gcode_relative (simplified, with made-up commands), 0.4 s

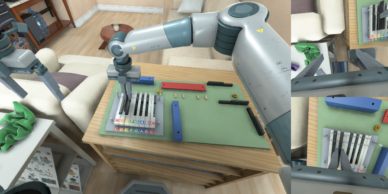R 534 133 96, -3 0 -100, 0 -100 0, 10. L 395 400 236, 0 0 -100, 0 -100 0, 128. Base. Camera 132 10 587, 64 6 -77, 9 -100 0

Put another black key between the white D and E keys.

T1 G91 G1 X0.1 Y0.2 Z-4.3 A0.0 B0.0 C0.0 S0.0
